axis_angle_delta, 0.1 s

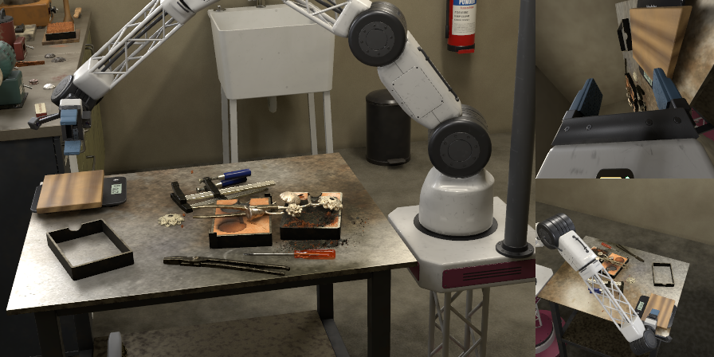R 978 -155 119, 3 97 -26, 5 -26 -96, 80. Camera 769 1829 752, -13 -92 -37, -99 16 -5

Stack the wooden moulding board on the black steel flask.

position: 0.1 -0.8 -1.8; rotation: 0.84 0.52 0.15 5.0
